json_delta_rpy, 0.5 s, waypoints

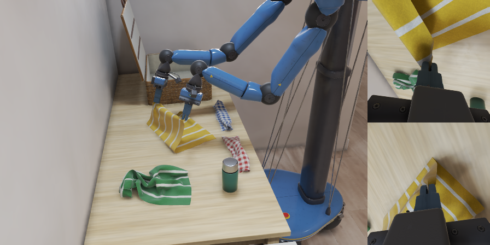R 726 -98 138, 31 16 -94, -25 -94 -24, 3. L 602 126 155, 34 18 -92, -91 31 -27, 3. Base. Camera 682 1451 926, -5 -86 -52, -99 9 -6

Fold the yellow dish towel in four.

{"right": {"position": {"x": -50.0, "y": -19.2, "z": -39.3}, "rotation": {"roll": -3.7, "pitch": 6.8, "yaw": -0.2}, "grip": 0.04}, "left": {"position": {"x": -53.2, "y": -20.8, "z": -46.1}, "rotation": {"roll": -4.0, "pitch": 7.7, "yaw": -0.3}, "grip": 0.06}, "base": {"forward": 0.1, "left": 0.0, "turn_left": 0.0}}
